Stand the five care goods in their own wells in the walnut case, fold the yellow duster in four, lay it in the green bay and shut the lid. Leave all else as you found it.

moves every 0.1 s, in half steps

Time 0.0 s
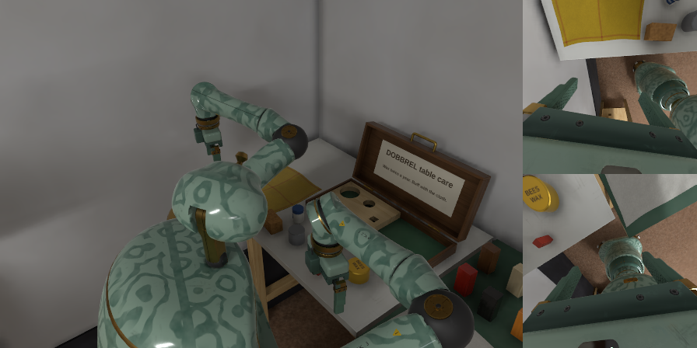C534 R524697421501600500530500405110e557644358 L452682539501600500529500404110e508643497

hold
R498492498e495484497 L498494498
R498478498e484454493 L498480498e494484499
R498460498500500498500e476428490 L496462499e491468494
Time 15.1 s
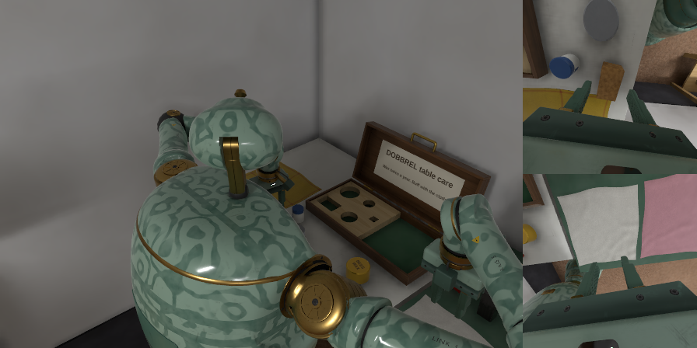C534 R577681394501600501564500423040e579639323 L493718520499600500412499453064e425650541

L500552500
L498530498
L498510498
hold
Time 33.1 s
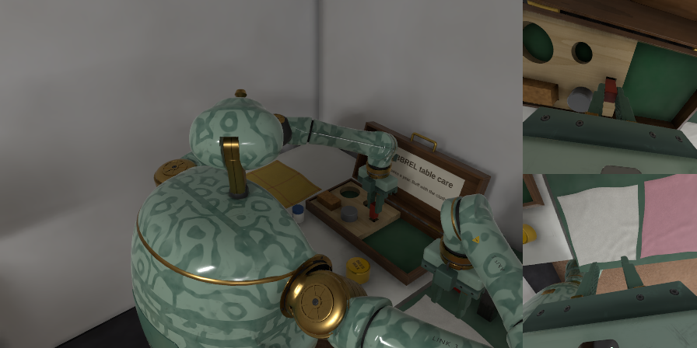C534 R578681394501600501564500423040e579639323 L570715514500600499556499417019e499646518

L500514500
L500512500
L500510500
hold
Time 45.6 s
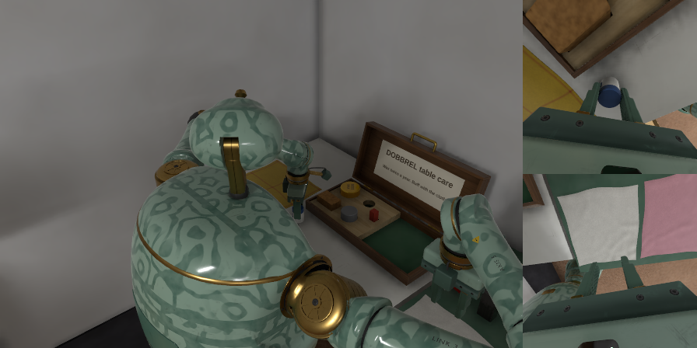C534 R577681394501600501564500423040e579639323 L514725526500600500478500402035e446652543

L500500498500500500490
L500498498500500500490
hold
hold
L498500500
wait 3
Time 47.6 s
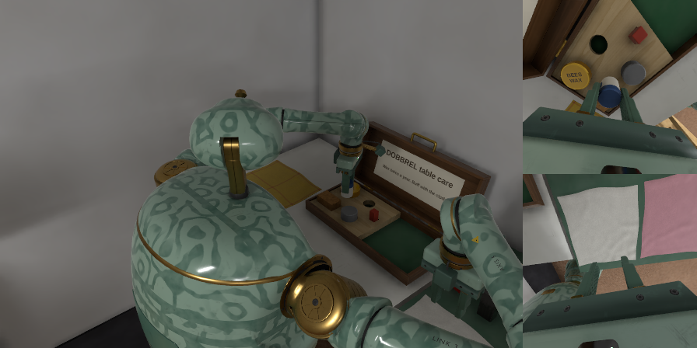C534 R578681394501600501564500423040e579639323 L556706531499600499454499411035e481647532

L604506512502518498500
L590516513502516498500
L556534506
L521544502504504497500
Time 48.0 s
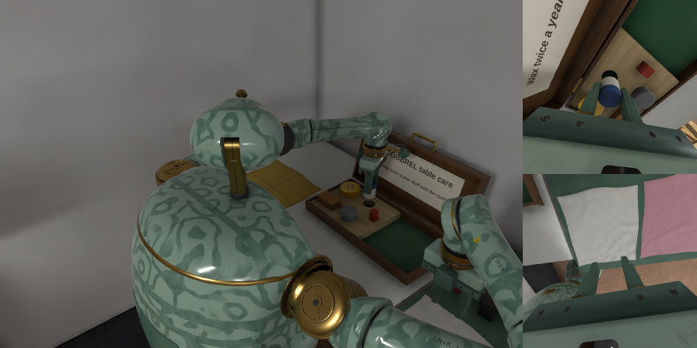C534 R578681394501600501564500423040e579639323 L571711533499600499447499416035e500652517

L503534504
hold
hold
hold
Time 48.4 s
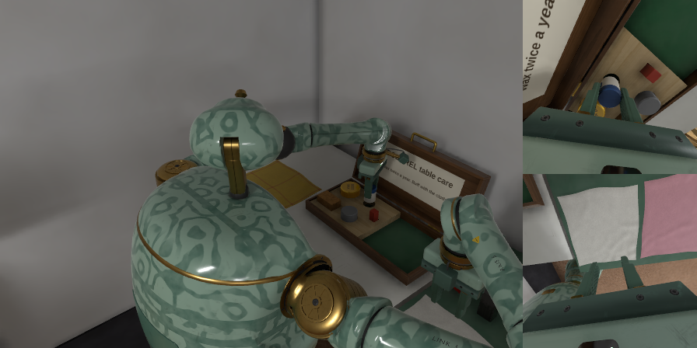C534 R578681394501600501564500423040e579639323 L571714533500600500446500416035e501654516

L498504498
L495508497
L495512497
L498514498
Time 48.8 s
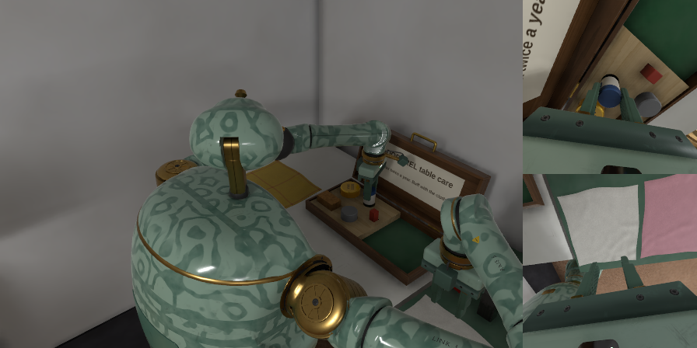C534 R577681394501600501564500423040e579639323 L570716533500600500446500416035e500655517

L498516498
L500518498
L500522500
L500522500
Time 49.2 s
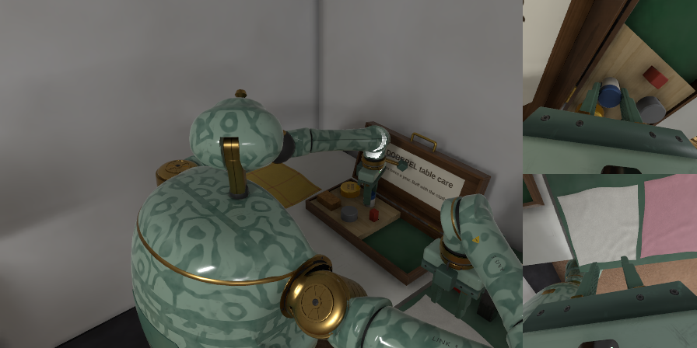C534 R577681394501600501564500423040e579639323 L570721533499600500446500416035e500657516

hold
L498502500
hold
hold
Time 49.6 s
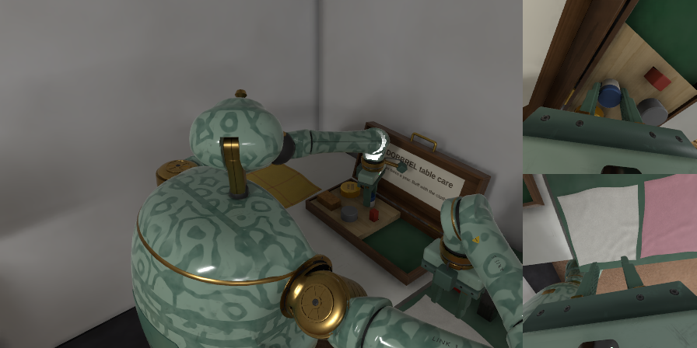C534 R578681394501600501564500423040e579639323 L570722533500600500446500416035e500658516

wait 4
L498498500
hold
hold
L498498500500500500510
hold
hold
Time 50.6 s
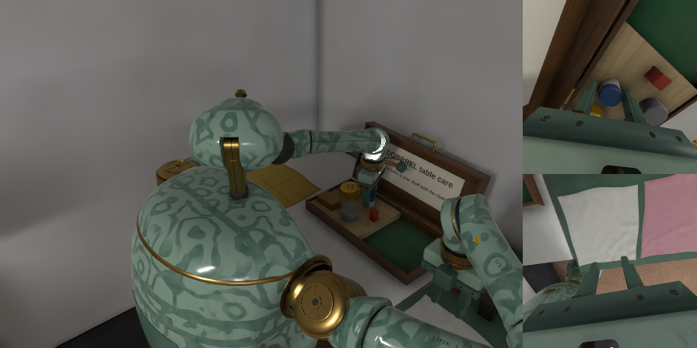C534 R577681394501600501564500423040e579639323 L570722533500600500446500416045e500658516

hold
L500484500
L500458500
L485440509500504500500e481462522
L460438525500512500500e455458547
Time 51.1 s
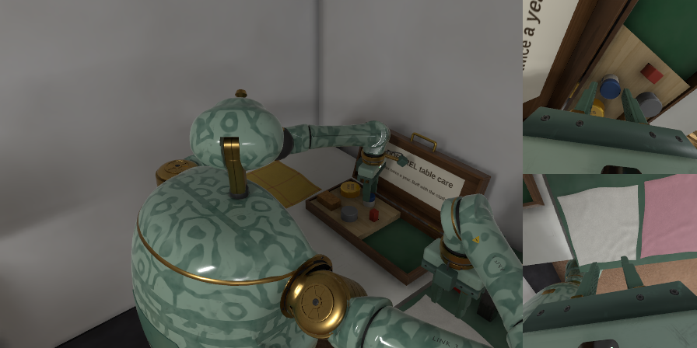C534 R578681394501600501564500423040e579639323 L570715533500600500445500416045e499654518

L436444542500518500497
L424452550498520500500
L420456553498522502500
L418458553498522502500
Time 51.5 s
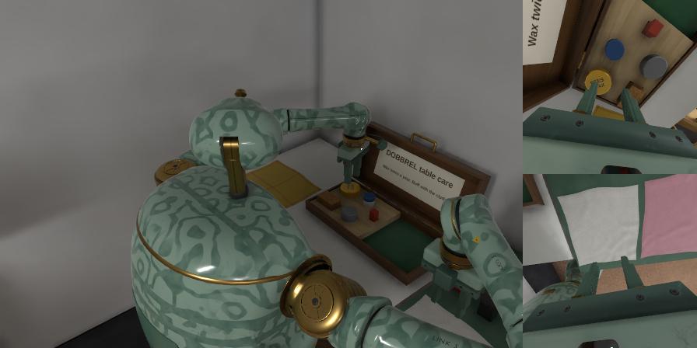C534 R577681394501600501564500423040e579639323 L556704543500600501434501425042e484648531

L427462546498520502500
L442470537498516500500
L463482523498512502500
L483492509
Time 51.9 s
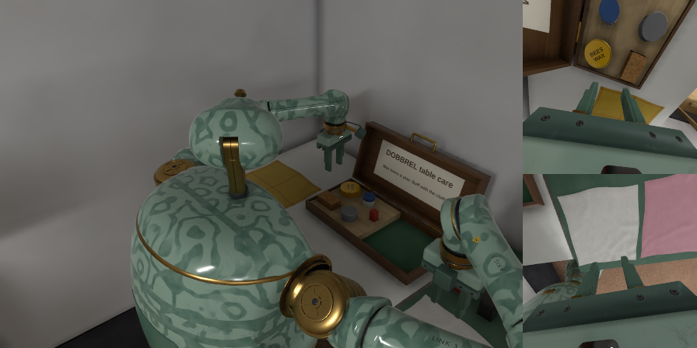C534 R577681394501600501564500423040e579639323 L544698551500600500426500433042e473646537

hold
hold
hold
hold
R496500503500500502500
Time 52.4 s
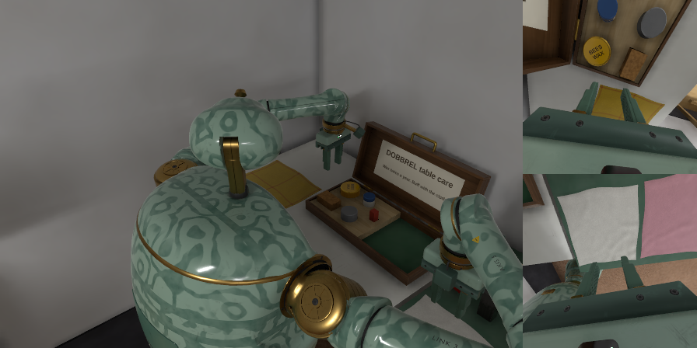C534 R577681394501600501564500423040e579639323 L543698551499600500425499434042e473646537

R493498507503502504500
R486498515505504505500
R481496522508504509500
R474496527508506513500
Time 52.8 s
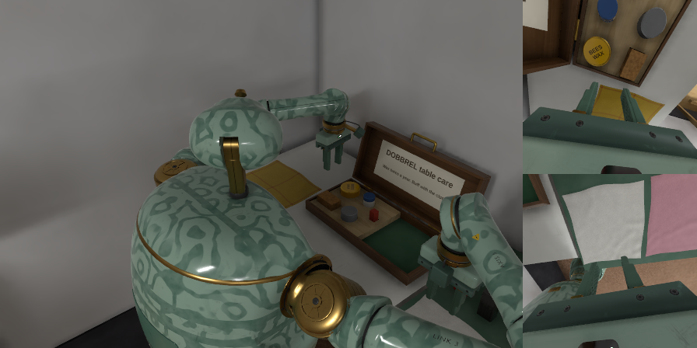C534 R575681397497600504562505422040e580638324 L543698551499600500425499434042e473646537

R469492534511508516500
R462490539512510520500
R453486547515514526500e507484515
R446482552516518532500e507484517
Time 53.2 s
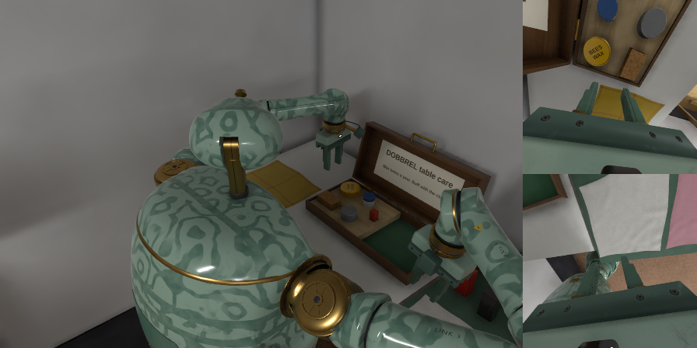C534 R568679405483598512554519418040e582636327 L543698551499600500425499434042e473646537

R439476558516520536500e509488519
R432468563516524542500e512490520
R427458568513530549500e512486524
R424446572510536555500e513486526
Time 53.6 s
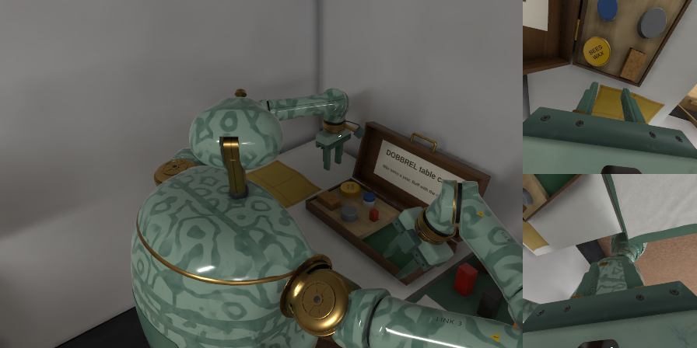C534 R554672418460588526531540414040e584632332 L543698551499600500425499434042e473646537

R424436576507540562500e512484530 L498500500
R427426580502544569500e512484530
R434416585497548574500e512484534
R444408587492550581500e513490536
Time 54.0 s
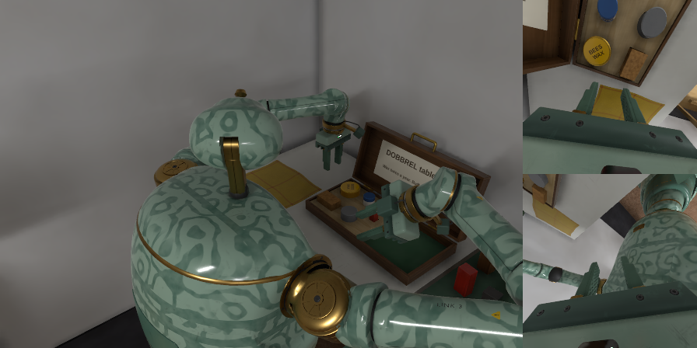C534 R539658434435563543484544412040e587628340 L543698551499600500425499434042e473646537

R457402591485554586500e513492538
R474400594478556591500e512492543
R491404597470558595500e512492543
R510416600465558598500e512496545
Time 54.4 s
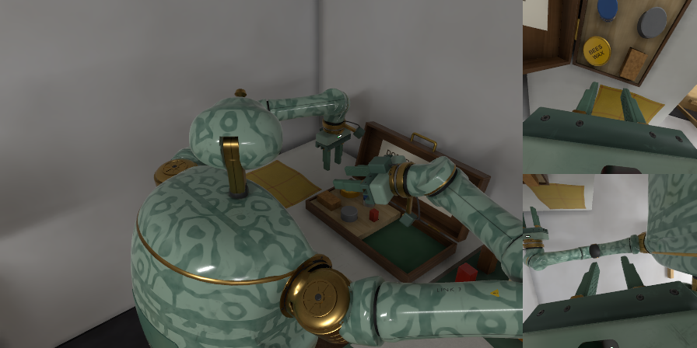C534 R534638454428527564435503424040e589625349 L543698551499600500425499434042e473646537

R526430601459558601500e512498545
R542450598453558602500e510498545
R551472594449558602500e508498547
R558496587447558601500
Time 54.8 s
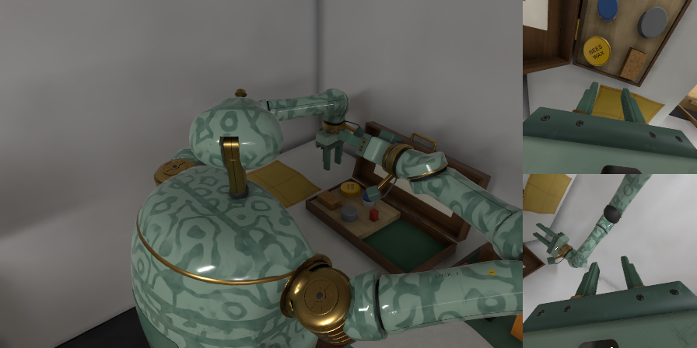C534 R541627474447506585435434464040e591624359 L543698551499600500425499434042e473646537

R560522577444556597500
R556546565441556594500
R550566552439556590500e504502548
R541582535438556584500e502504548
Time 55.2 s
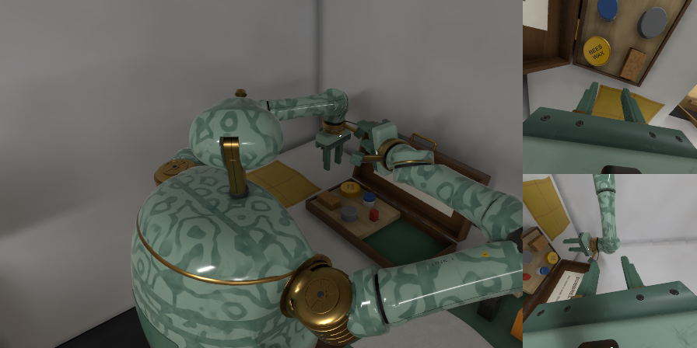C534 R553635488477517596490402515040e592623369 L543698551499600500425499434042e473646537

R530594519439554578500e502504544
R519600503437554570500e498502547
R506598489438550562500e498500543
R493594475441548555500e494500546
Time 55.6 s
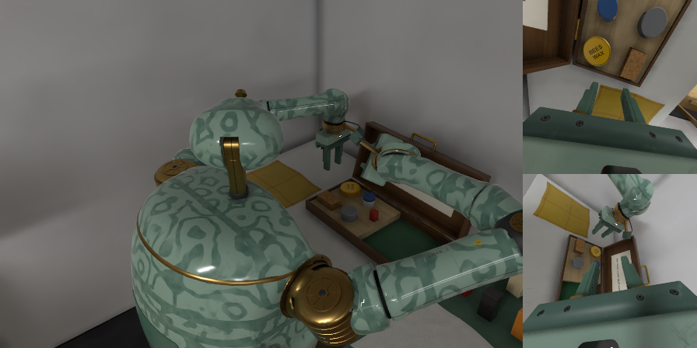C534 R557655490494551586550427546040e592624378 L543698551499600500425499434042e473646537

R486586466443546547500e495498540
R480578457444542540500e495504540
R476570454447536534500e494502536
R473558452452532527500e494502534
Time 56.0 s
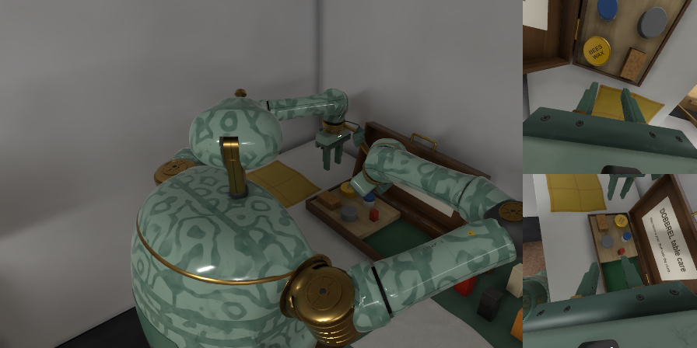C534 R554672482496578562582467547040e592625385 L543698551499600500425499434042e473646537

R473548452455528520500e495502529
R476536454460524517500e494502525
R476530458466520514500e496504521
R479522463471516509500e497502517
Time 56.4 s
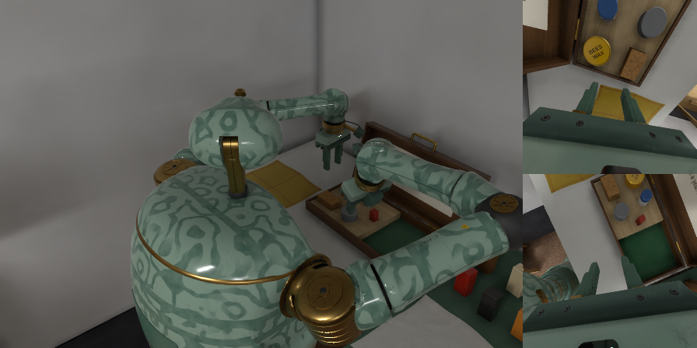C534 R549681472494592539593491537040e591626391 L543698551499600500425499434042e473646537

R482516469475512507500e497504517
R488508476481508505500
R491506481487506504500
R494504491
